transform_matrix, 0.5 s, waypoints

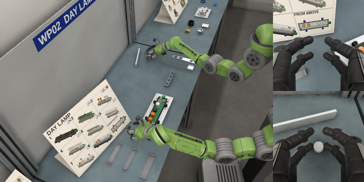R 644 -649 38, 75 -27 -60, -34 -94 0, 15, tips 18 -15 147, 18 16 147, -18 18 147, -18 -18 147. L 686 60 117, 54 -54 -64, -71 -71 0, 21, tips 18 19 147, 18 -18 147, -18 -18 146, -18 18 147. Base. Camera 568 762 1172, 9 -67 -74, -100 -8 -5
right matrix: 0.568 -0.338 0.750 0.644 -0.200 -0.941 -0.272 -0.649 0.798 0.004 -0.603 0.038; gripper: 0.015; thumb: 0.018 -0.015 0.147; index: 0.018 0.016 0.147; middle: -0.018 0.018 0.147; ring: -0.018 -0.018 0.147
left matrix: 0.457 -0.706 0.541 0.686 -0.451 -0.708 -0.543 0.060 0.766 0.005 -0.642 0.117; gripper: 0.021; thumb: 0.018 0.019 0.147; index: 0.018 -0.018 0.147; middle: -0.018 -0.018 0.146; ring: -0.018 0.018 0.147
base: 0.000 0.000 0.000

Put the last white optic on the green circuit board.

right matrix: 0.569 -0.338 0.749 0.643 -0.201 -0.941 -0.271 -0.648 0.797 0.003 -0.604 0.038; gripper: 0.000; thumb: 0.018 -0.005 0.142; index: 0.018 0.000 0.140; middle: -0.018 0.001 0.139; ring: -0.018 -0.002 0.140
left matrix: 0.458 -0.706 0.540 0.686 -0.450 -0.708 -0.544 0.060 0.767 0.006 -0.642 0.117; thumb: 0.018 0.019 0.146; middle: -0.018 -0.019 0.147; ring: -0.018 0.019 0.146
